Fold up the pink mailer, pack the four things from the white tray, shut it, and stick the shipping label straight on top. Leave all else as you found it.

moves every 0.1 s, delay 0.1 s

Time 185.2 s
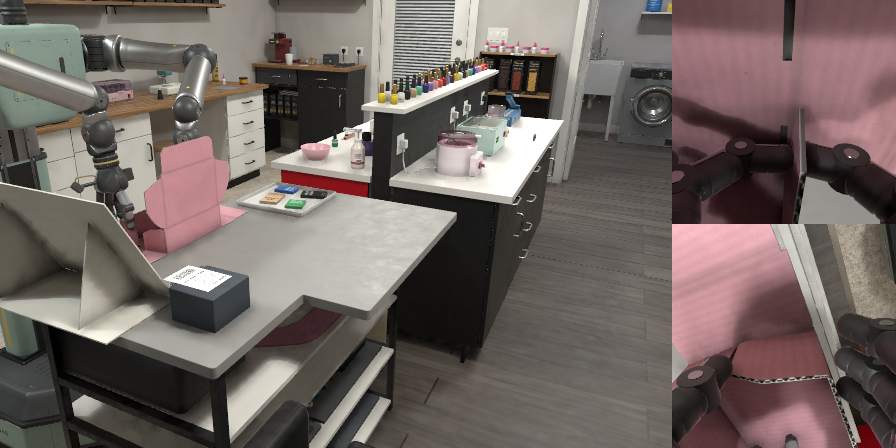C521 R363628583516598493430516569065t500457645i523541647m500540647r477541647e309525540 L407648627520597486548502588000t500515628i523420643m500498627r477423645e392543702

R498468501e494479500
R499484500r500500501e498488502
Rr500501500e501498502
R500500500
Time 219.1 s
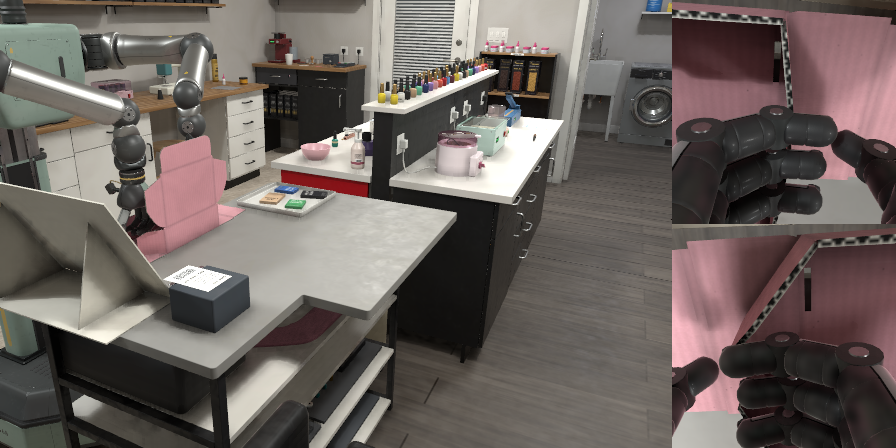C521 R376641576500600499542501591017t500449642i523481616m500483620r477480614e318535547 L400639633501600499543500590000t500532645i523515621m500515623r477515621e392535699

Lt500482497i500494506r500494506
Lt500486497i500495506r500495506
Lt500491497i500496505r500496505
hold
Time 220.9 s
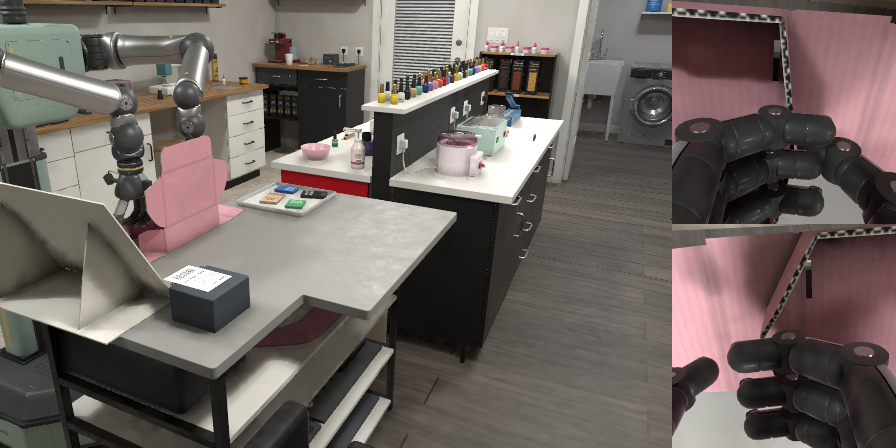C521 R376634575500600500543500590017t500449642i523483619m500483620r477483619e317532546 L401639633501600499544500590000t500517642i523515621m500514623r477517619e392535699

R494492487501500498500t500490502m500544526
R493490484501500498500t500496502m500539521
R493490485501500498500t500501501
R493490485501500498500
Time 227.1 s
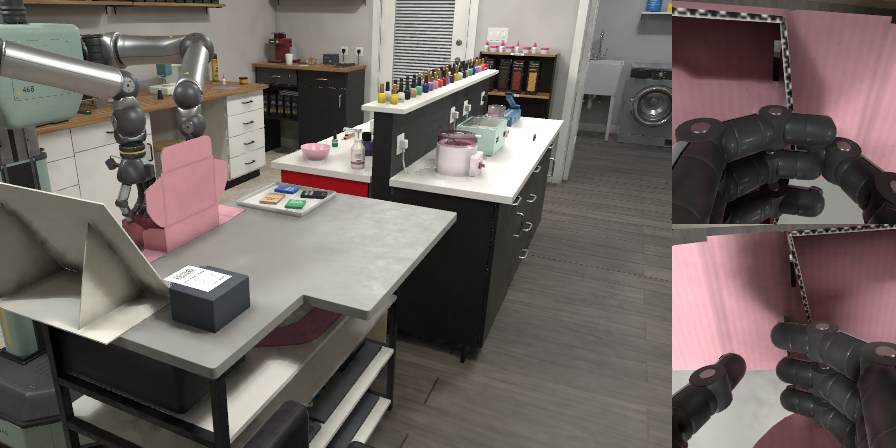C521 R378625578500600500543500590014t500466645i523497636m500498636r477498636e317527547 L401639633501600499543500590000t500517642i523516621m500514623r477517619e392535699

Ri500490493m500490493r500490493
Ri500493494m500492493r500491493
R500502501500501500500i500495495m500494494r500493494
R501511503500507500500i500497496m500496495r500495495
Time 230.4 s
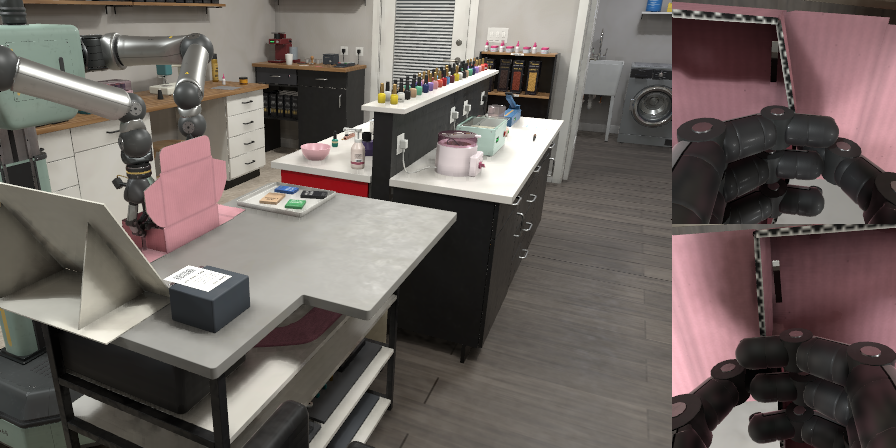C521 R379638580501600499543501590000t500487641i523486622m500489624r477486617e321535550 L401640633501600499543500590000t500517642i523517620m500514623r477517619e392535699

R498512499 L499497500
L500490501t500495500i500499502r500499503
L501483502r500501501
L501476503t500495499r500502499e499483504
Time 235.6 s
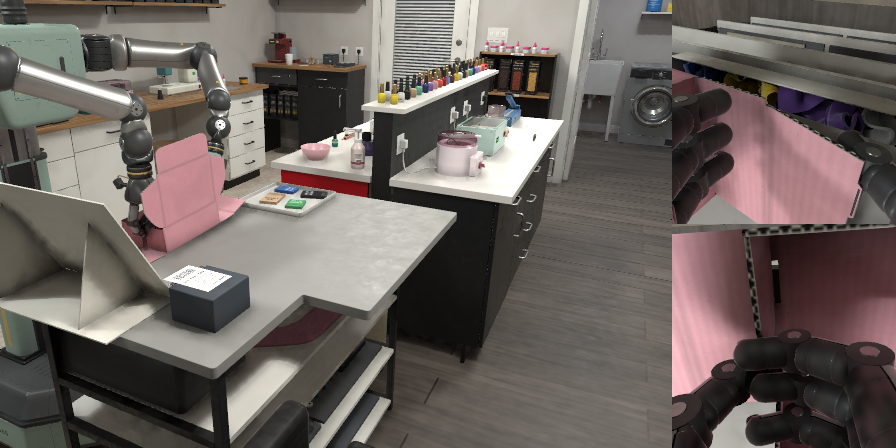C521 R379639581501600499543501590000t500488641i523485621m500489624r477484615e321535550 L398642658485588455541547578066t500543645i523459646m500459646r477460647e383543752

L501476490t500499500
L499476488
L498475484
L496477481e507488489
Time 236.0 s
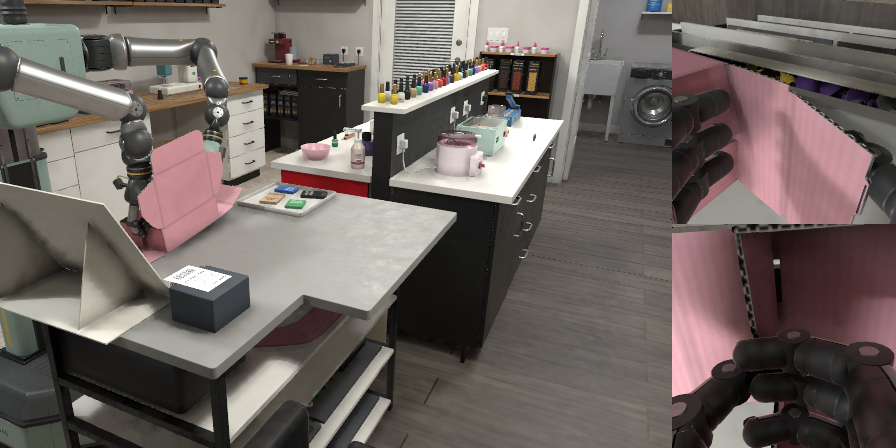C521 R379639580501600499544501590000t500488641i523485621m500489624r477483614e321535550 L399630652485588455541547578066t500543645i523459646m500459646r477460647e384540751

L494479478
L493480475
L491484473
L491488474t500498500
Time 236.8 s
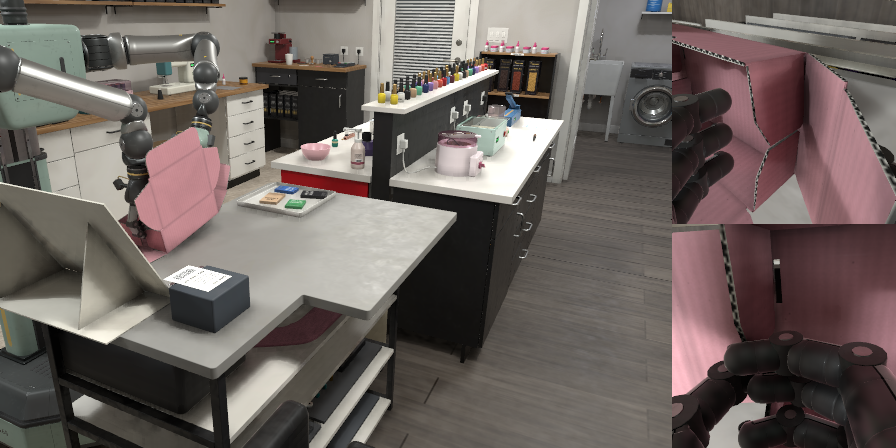C521 R379639580500600499543501590000t500485640i523480617m500487623r477481611e321535550 L395621640485588455541547578067t500543645i523459646m500459646r477460647e388535741

Ri500508509r500506508
Ri500508509r500507509
hold
hold
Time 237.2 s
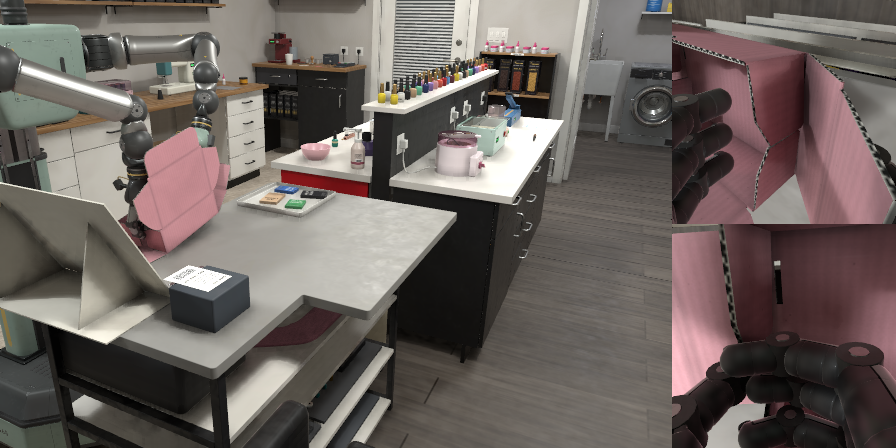C521 R379639580500600499543501590000t500485641i523480617m500487623r477482612e321535550 L395621639485588455541547578065t500542645i523459646m500459646r477460647e388535741

L504502506
L508504514500501500500
L510506517t500499500
L509508516500501500500
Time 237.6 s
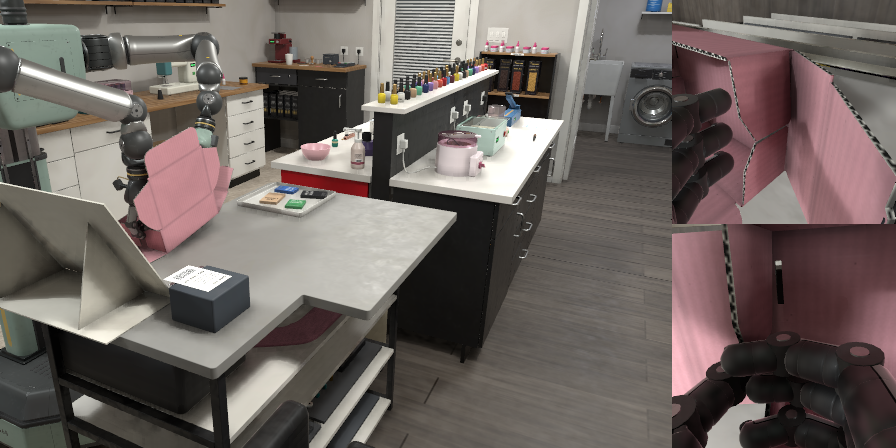C521 R379639580500600499543501590000t500484641i523480617m500487623r477482612e321535550 L398624645484588455542547578063t500540645i523459646m500459646r477460647e387536745

L509510516t500501500
L508511516e497501507
L508511516t500502500
L508510516
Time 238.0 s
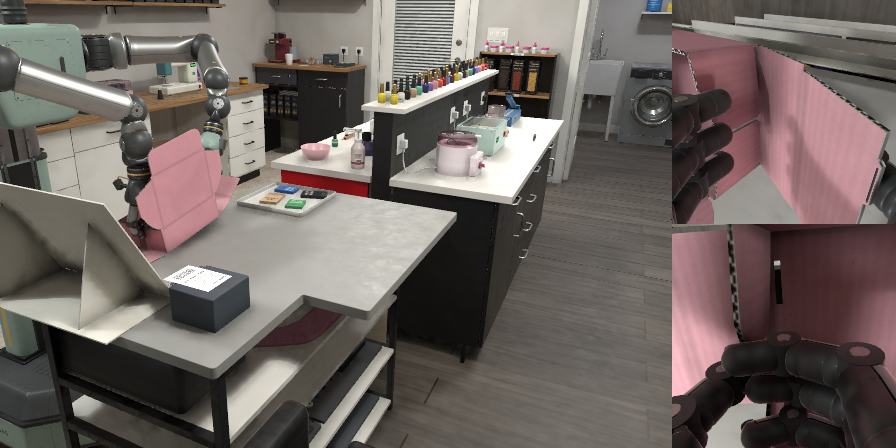C521 R379639580500600499543501590000t500484641i523481617m500487623r477483613e321535550 L402628652484588455542547577064t500541645i523459646m500459646r477460647e385537749

L508509518t500502500
L509506519
L511501521
Ri500505507r500499503 L513493521502500499500
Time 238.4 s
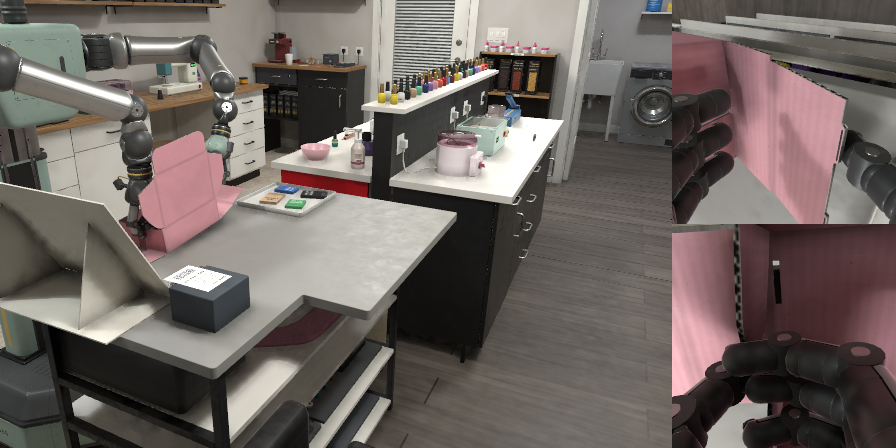C521 R379639581500600498543501590000t500484641i523481617m500487623r477484613e321535550 L406630660484588455542547577065t500542645i523459646m500459646r477460647e382538753

Ri500508508r500498502 L515477516504499498500
Rt500508496r500497501 L515467509506499497500
Rt500509496 L510475504
hold
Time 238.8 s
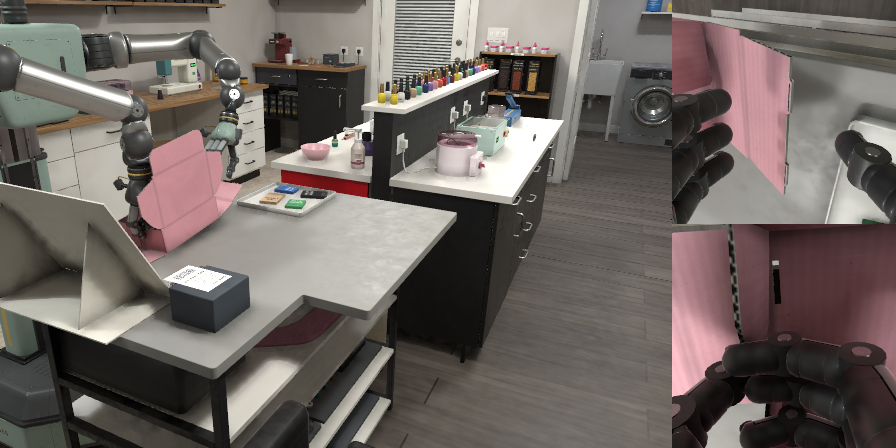C521 R379639580500600499543501590000t500484641i523481616m500487623r477481611e321535551 L412620666488591460543541580066t500542645i523459646m500459646r477460647e382533755

Rr500500503 L500499499
hold
hold
hold
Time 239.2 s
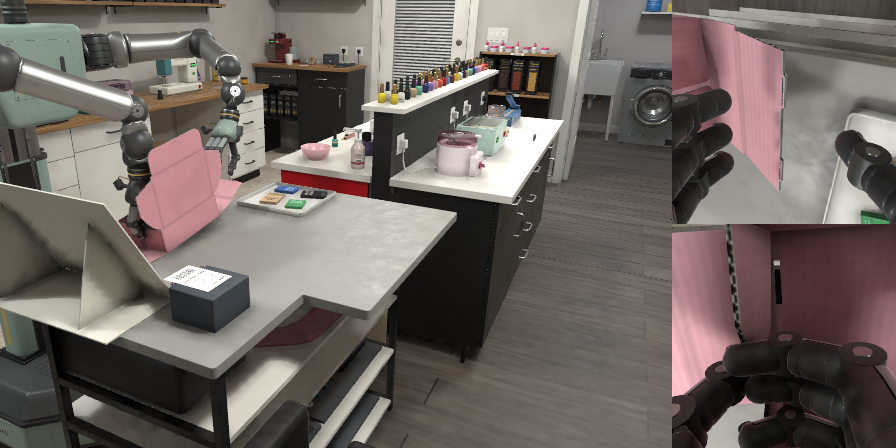C521 R380639580500600499543501590000t500484641i523481617m500487623r477481611e321535551 L412620666487591460543541580066t500542645i523459646m500459646r477460647e382533754

R497508502
R497508504
R497508506
R497509506 L499499500
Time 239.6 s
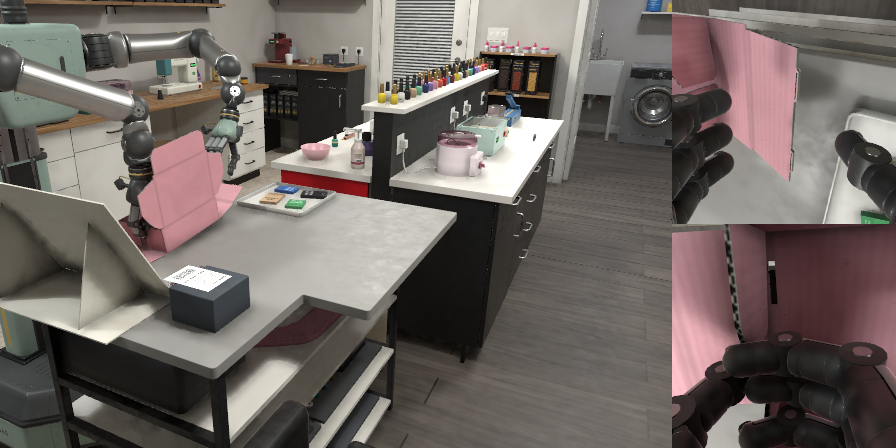C521 R380639582500600499543501590000t500484641i523481616m500487623r477482611e322535552 L412620665487591460543541580066t500542645i523459646m500459646r477460647e382533754

R497509505
R497508505i500503506r500502506
R497508505i500505506r500505507
R496508506i500506508r500507509
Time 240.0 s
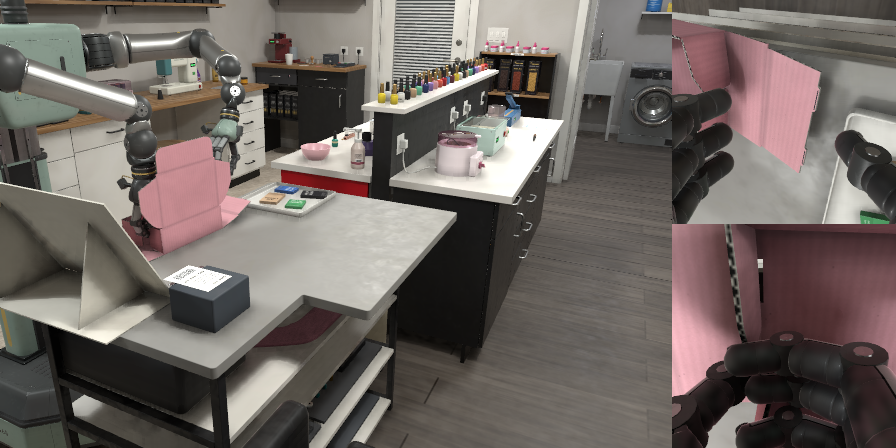C521 R381640584500600499543501590000t500485640i523482617m500487623r477480610e323535553 L412620665487591460543541580066t500542645i523459646m500459646r477460647e382533754

R496508507i500508508r500507509
R497508506i500508508
R496508505r500507509
hold
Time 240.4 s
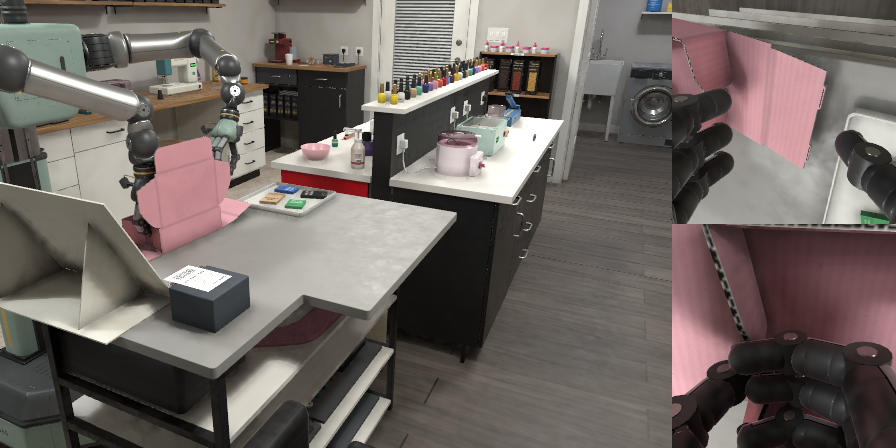C521 R381640586500600499543501590000t500485640i523484618m500487623r477481611e324536554 L412620666487591460543541580066t500542645i523459646m500459646r477460647e382533754

hold
hold
R494510501 L499520497498504501500e505505493
R493512501 L498539495496507502500
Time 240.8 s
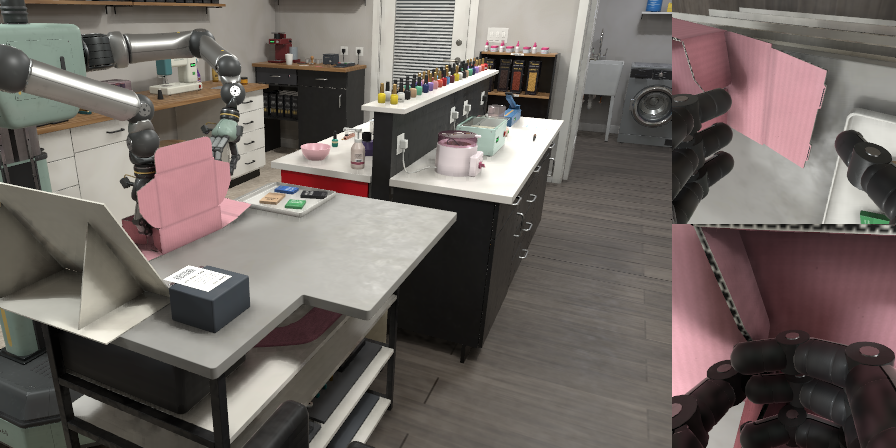C521 R381640586500600499543501590000t500485640i523484617m500487623r477482611e324536554 L412626665485590459546543578066t500542645i523459646m500459646r477460647e382534753

R493512501i500499503r500501504 L497543495496507502500
Ri500498502 L497538495497504501500
Ri500498502 L495530494498502501500
Ri500501504r500502506 L492524492
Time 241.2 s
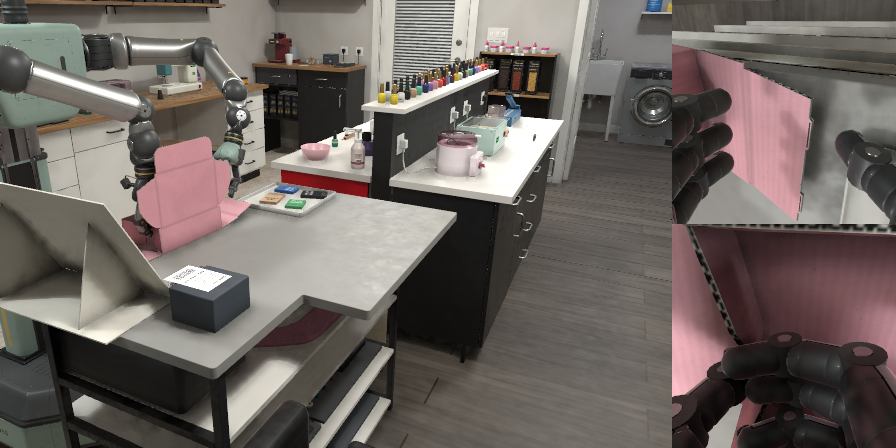C521 R381640587500600498543501590000t500485640i523480613m500487623r477481609e324536554 L411640663480588457549547573066t500542645i523459646m500459646r477459647e385541749

Ri500505507r500504507 L490513487
Ri500507509r500505508 L490503482
L490499481
L493496483e505497489
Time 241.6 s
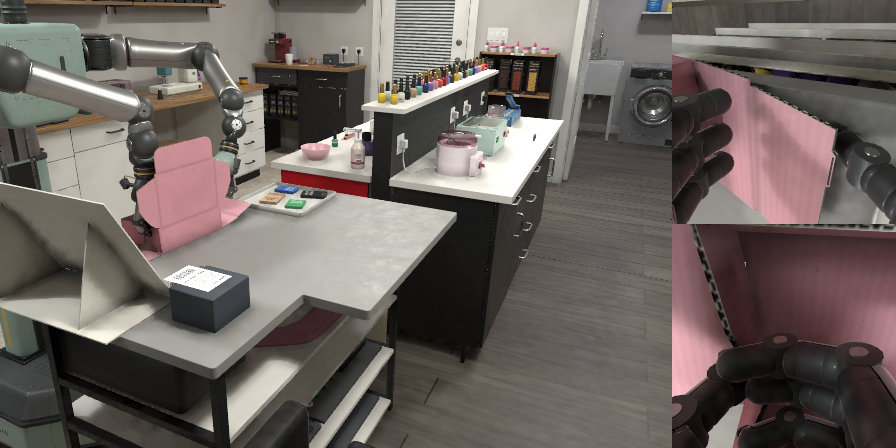C521 R381640587500600498543501590000t500485640i523480613m500487623r477482609e324536554 L407643656480588457549547573065t500542645i523459646m500459646r477459647e386544745

L499488486t500502501
L503481488t500501500
L504477487
L503478486
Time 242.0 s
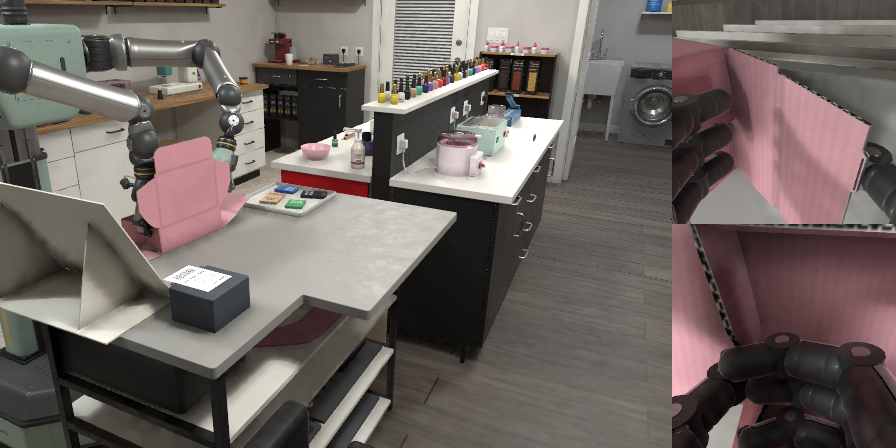C521 R381640587500600498543501590000t500485640i523480613m500487623r477482609e324536554 L408637651480588457549547573067t500543645i523459646m500459646r477459647e388540742

L502477482t500499500
L500478480
L498479478
L496480476
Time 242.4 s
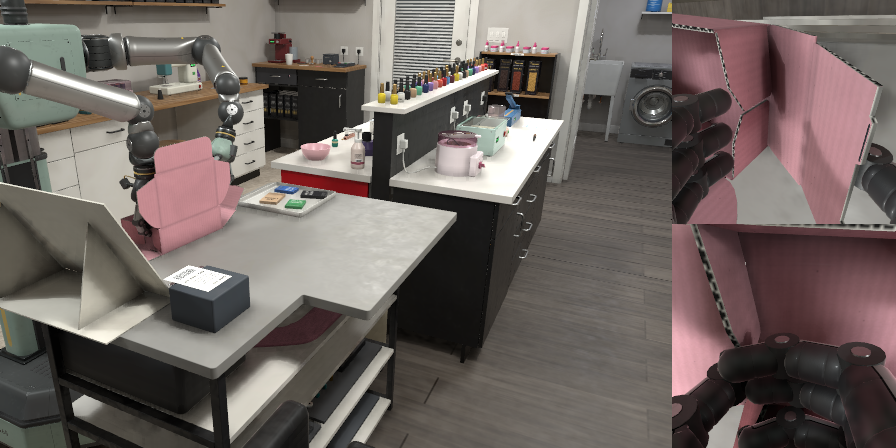C521 R381640587500600499543501590000t500485640i523480613m500487623r477482609e324536554 L409628643480588456549547573067t500543645i523459646m500459646r477459647e389537737

L493483473
R494509500 L491486473t500498500
L489490474
L488493477e504495483
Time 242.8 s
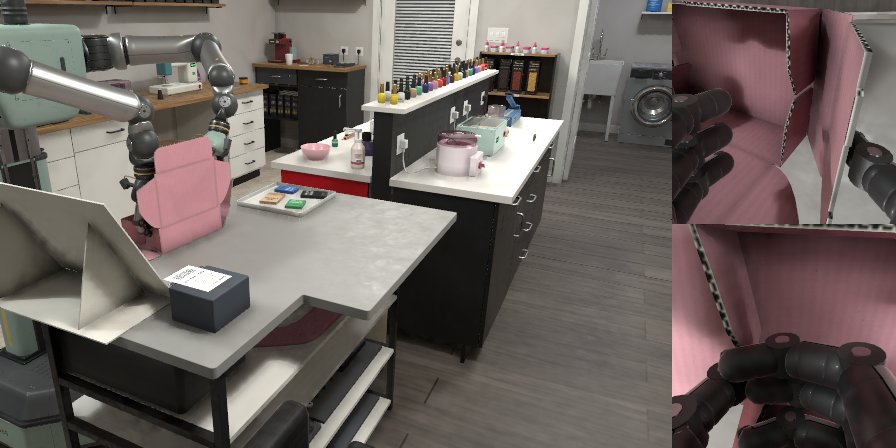C521 R381640587500600499543501590000t500485640i523480613m500487623r477482609e324536554 L405622631480588457549547573067t500544645i523459646m500459646r477459647e391535730

L491496486e502495488
Le501500496
L498500499t500497500
hold
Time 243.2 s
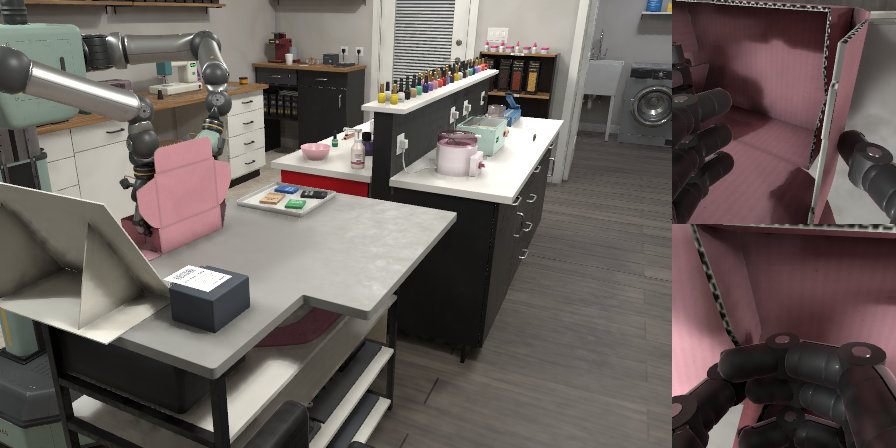C521 R381640587500600498543501590000t500485640i523480613m500487623r477482609e324536554 L404621629481588457549547573066t500543645i523459646m500459646r477459647e391534728

hold
hold
L503501506
L507503513
L509505517
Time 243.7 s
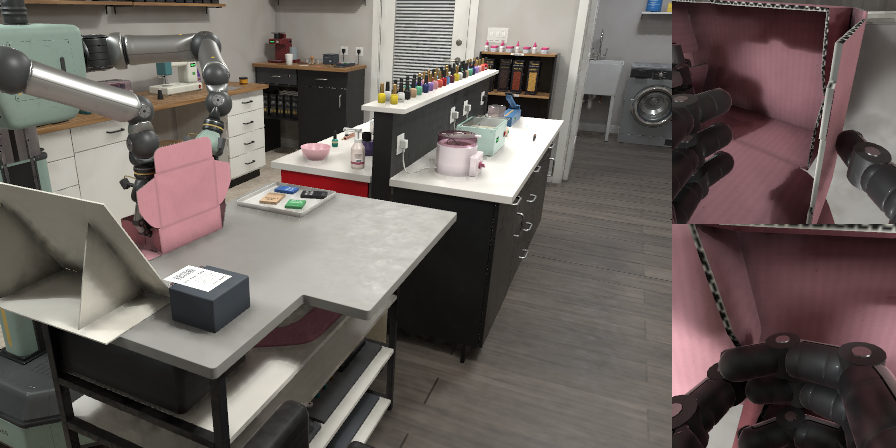C521 R381640587500600499543501590000t500485640i523480613m500487623r477482609e324536554 L405622632480588457549547573065t500542645i523459646m500459646r477459647e391534729

L510506517
L510507516t500499500
L509508515
L508508514
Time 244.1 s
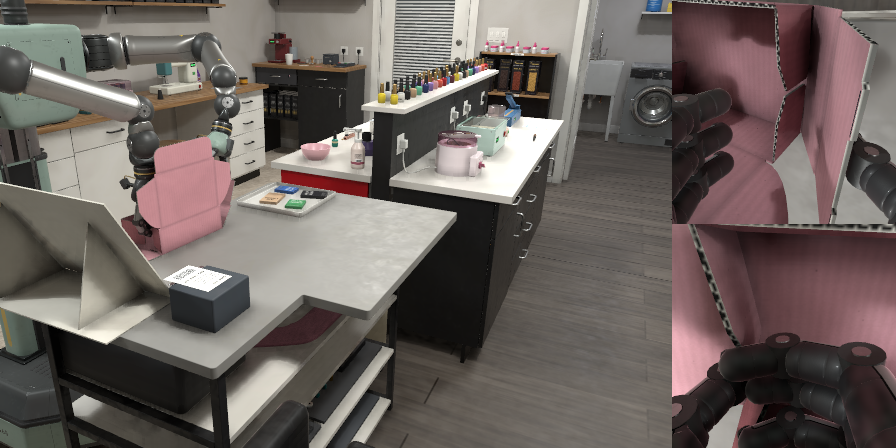C521 R381640587500600499543501590000t500485640i523480613m500487623r477482609e324536554 L409624638480588456549547573065t500542645i523459646m500459646r477460647e390536734

L509508514t500500499
L509508515t500501500
L509508516
L511506519
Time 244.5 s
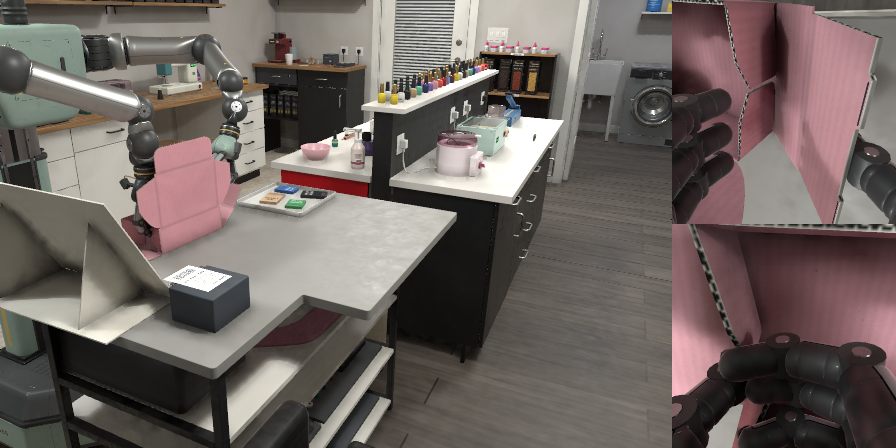C521 R381640587500600499543501590000t500485640i523480613m500487623r477482609e324536554 L414629646480588456549547573065t500542645i523459646m500459646r477459647e389537737

L514503523501500499500e498496506
L518499530502500498500
L522495535502500496500
L524495538502500495500
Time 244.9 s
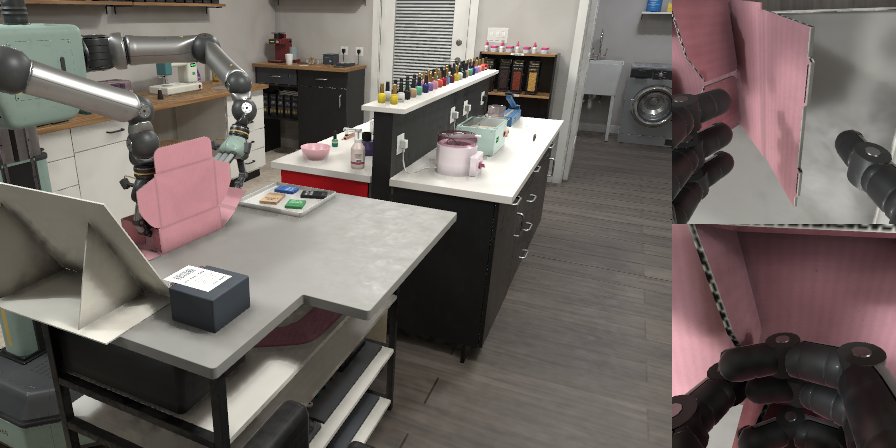C521 R381640587500600499543501590000t500485640i523480613m500487623r477482609e324536554 L422629659483589458550545574066t500543645i523459646m500459646r477459647e387535742

L524495536503499496500
L514496522
L504498506501500499500
hold
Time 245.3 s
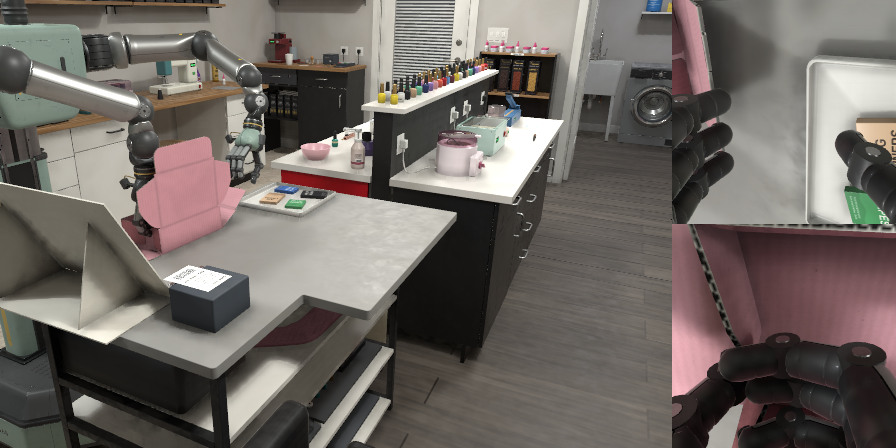C521 R381641587500600499543501590000t500485640i523481613m500487623r477482609e324536554 L429628669486591460551541575066t500543645i523459646m500459646r477459647e386534746

hold
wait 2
L498499499
hold
hold
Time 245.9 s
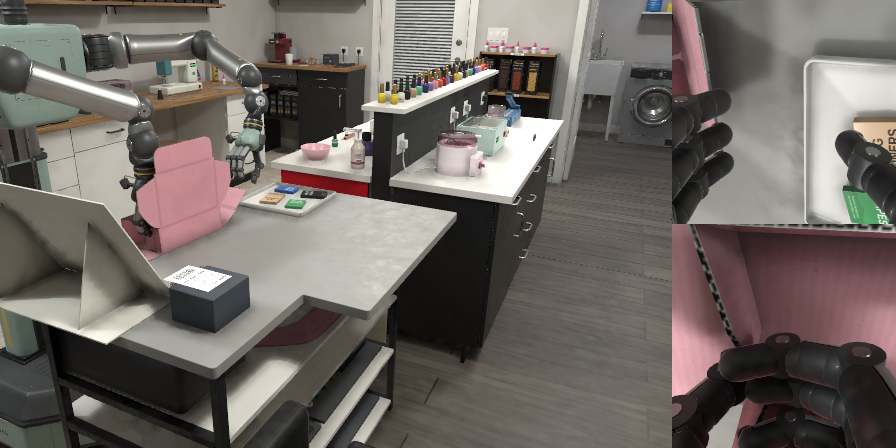C521 R381640587500600499543501590000t500485640i523481613m500487623r477482609e324536554 L429628669487591460552541575066t500543645i523459646m500459646r477459647e386534746

hold
L497503498t500497500i500504500m500504500r500503500
L496507497t500493500i500507500m500507500r500507500
L496509496t500490500i500510500m500510500r500510500
L496509496t500488500i500511500m500511500r500511500
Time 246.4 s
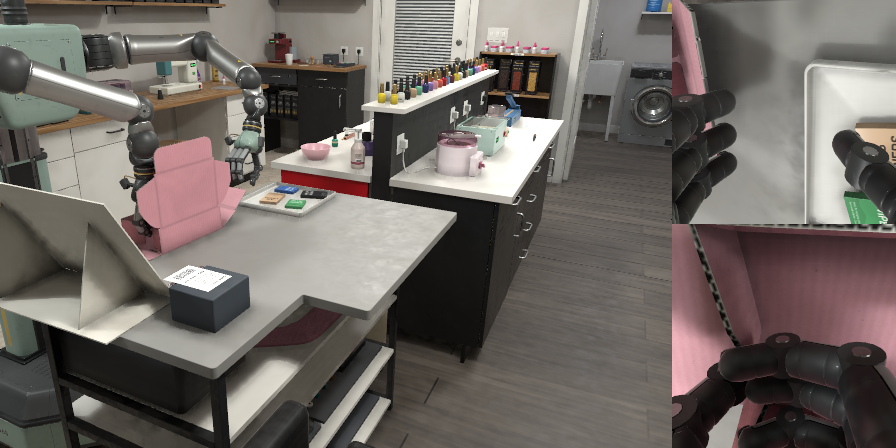C521 R381640587500600499543501590000t500485640i523481613m500487623r477482609e324536554 L428631668486591460552541575056t500538645i523465647m500465647r477465647e386535745

L496508496t500494500i500503500m500503500r500503500
L496509495t500499500r500501500
L493516491499500500500t500498500i500502500m500502500r500502500
L490521485497500501500t500496500i500502500m500502500e504510491
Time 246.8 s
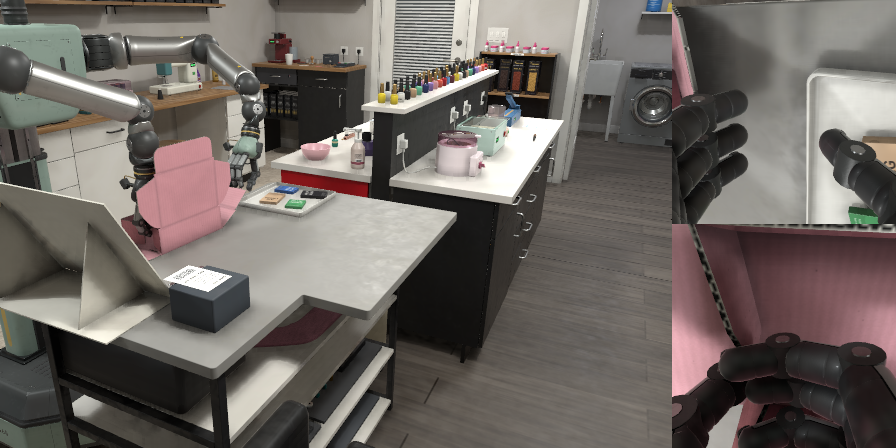C521 R381640587500600499543501590000t500485640i523481613m500487623r477482609e324536554 L426637665486590459551542575045t500532645i523470647m500470647r477470647e387538744

L486514479496500503500t500488497i500506499m500506499r500506499
L485502475494501504500t500497500i500502500m500502500r500502500
L484494475491501505500t500496499i500503500m500503500r500503500
L484488475490501506500t500503501i500500501m500500501r500499500
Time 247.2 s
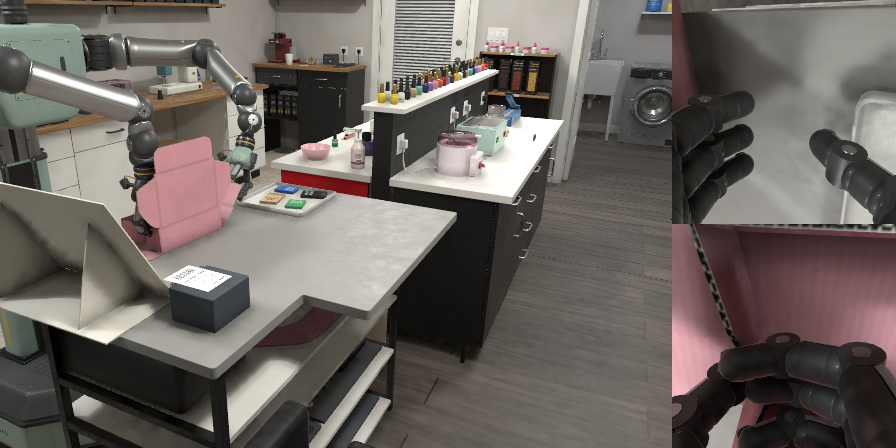C521 R381640587500600499543501590000t500485640i523481613m500487623r477482609e324536554 L419638655480584450549553570035t500526644i523474646m500473646r477474647e388542742

L484487476491501505500
L484486475492501504500i500499500
L484487475494501503500
L484487474497501502500
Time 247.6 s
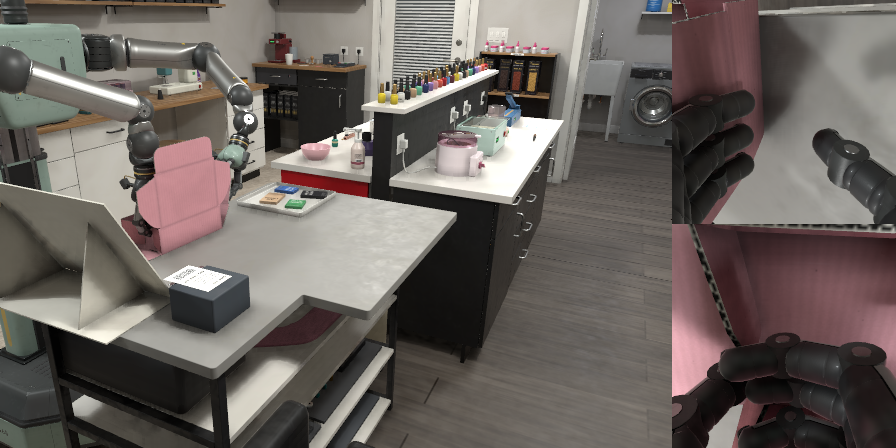C521 R381641587500600498543501590000t500485640i523481613m500487623r477482609e324536554 L414633645475578443547562563038t500528645i523473647m500473647r477474646e388544741

L483488473500500500500
L483491473503500498500
L482494472508499495500m500500499e508491476
L482498473512498493500e509488469
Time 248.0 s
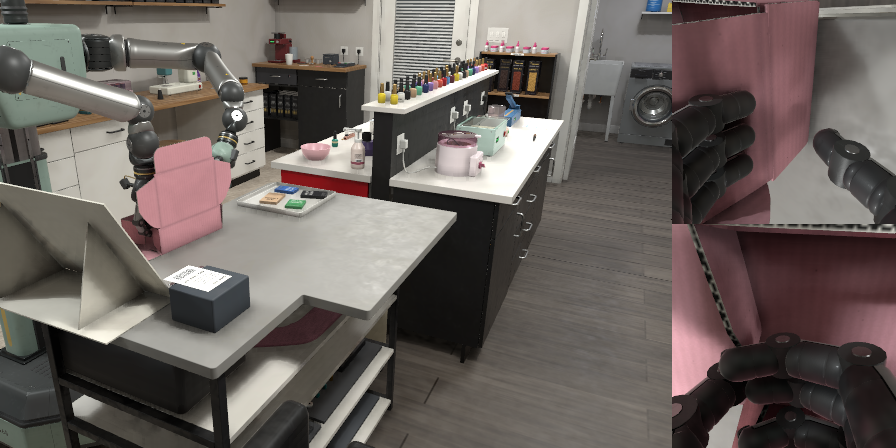C521 R381641587500600498543501590000t500486640i523481615m500487622r477481608e324536554 L406629633478583448549555568035t500528645i523476645m500475646r477473646e390542735

L488500483509499495500m500498500e507492476
L495501492503500498500i500494502m500496501e504498489
L499501498i500492503m500496501
Li500490503m500496501
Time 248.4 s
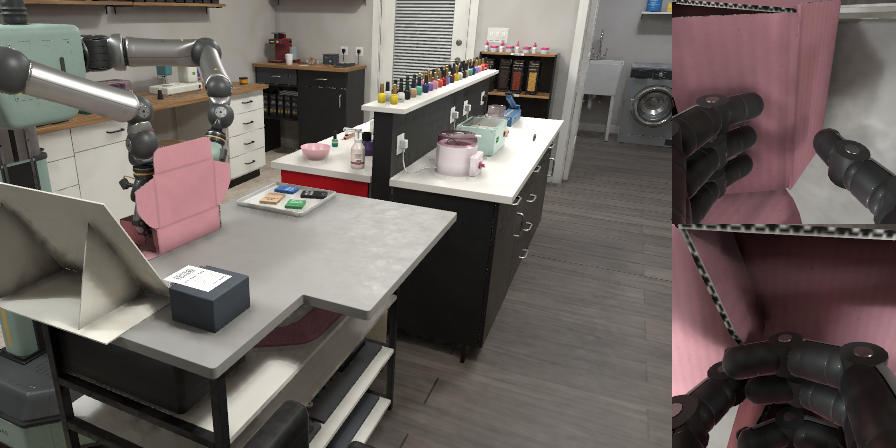C521 R381641587500600498543501590000t500486640i523481615m500487622r477481608e324537554 L404629630481586452550550571037t500528645i523478645m500474646r477473646e391539730

L498502497501500499500i500490503
R496507499 L494505492505500497500i500489503
R496506499 L491509487509499494500i500489503m500499500
L490513487513498492500i500489502m500501500
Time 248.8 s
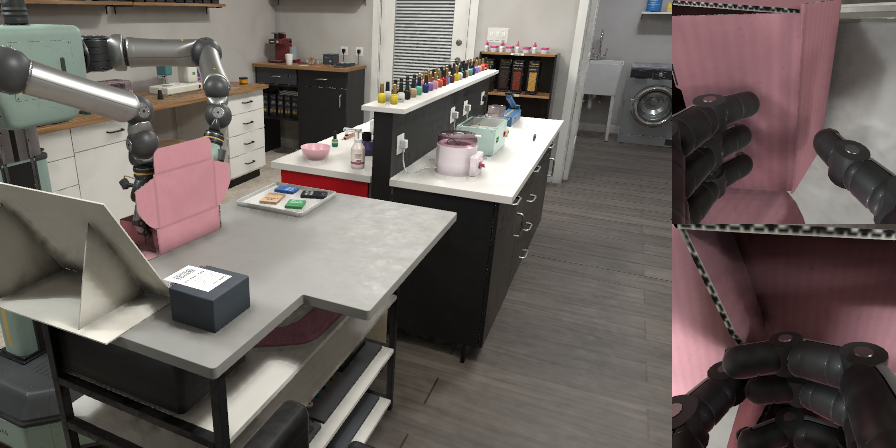C521 R381641587500600499543501590000t500486640i523482615m500487623r477482608e324537554 L403631628485589458552543574039t500528645i523472647m500471647r477473646e392538725

R496506499 L492514490514498492500i500493501
L496510495509499494500
Li500500501
Lt500497499i500502499m500501500r500501500
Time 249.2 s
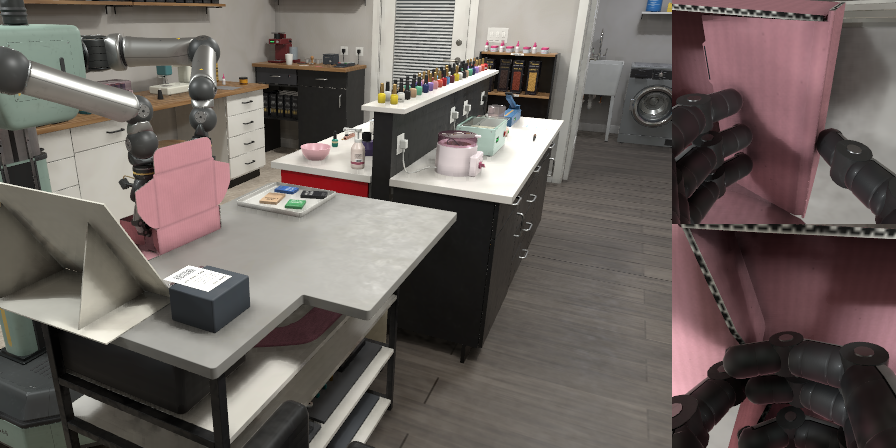C521 R381640586500600499543501590000t500486640i523482615m500487623r477482609e324536554 L401634625493595469554530579040t500530645i523465648m500472647r477473646e393537715

Lt500493498i500506498m500503499r500502499
L499503500502499499500t500492498i500507498m500504499r500503500
L499507500506499497500
L498511499510499494500t500495499i500504499r500501500
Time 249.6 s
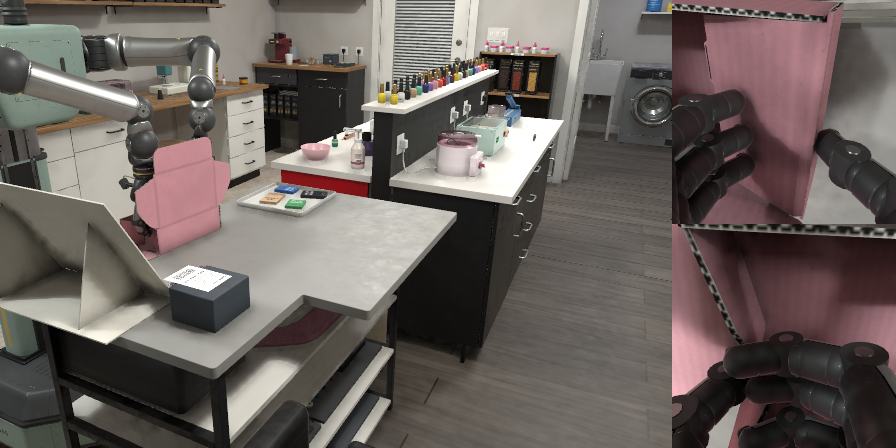C521 R381640587500600499543501590000t500486640i523482615m500487623r477482609e324536554 L401635625496597474554524581036t500527644i523469647m500473646r477475646e393537713

L498514499513499492500
L498514500513498492500i500501500m500501500
L499510500508499495500t500498500r500499500
L500504501503500498500t500499500
